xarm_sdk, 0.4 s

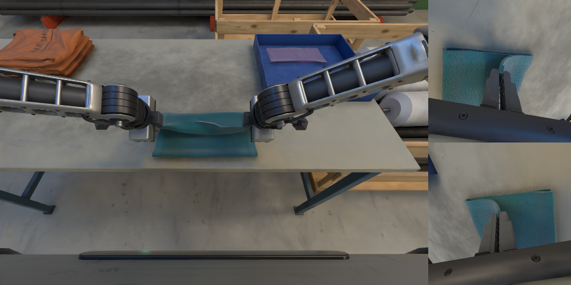R 445 -119 899, 43 0 -90, -90 0 -43, 2. L 447 177 899, 43 0 -90, 90 0 43, 4. Base. Head 0 57. Camera 110 0 1336, 54 0 -84, 0 -100 0
right.set_servo_cartesian([444.9, -118.9, 899.1, -154.4, -0.2, -90.3])
right.set_gripper_position(19)
left.set_servo_cartesian([446.5, 177.5, 899.3, 154.2, 0.1, 89.8])
left.set_gripper_position(33)
base.move(0.0, 0.0, 0.0)
head.move(-0.1, 57.3)

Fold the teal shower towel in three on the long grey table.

right.set_servo_cartesian([412.0, -119.0, 872.8, -151.7, -0.2, -90.3])
right.set_gripper_position(0)
left.set_servo_cartesian([413.1, 177.5, 872.1, 151.6, 0.1, 89.8])
left.set_gripper_position(18)
base.move(-0.2, 0.0, 0.0)
head.move(0.0, 57.3)
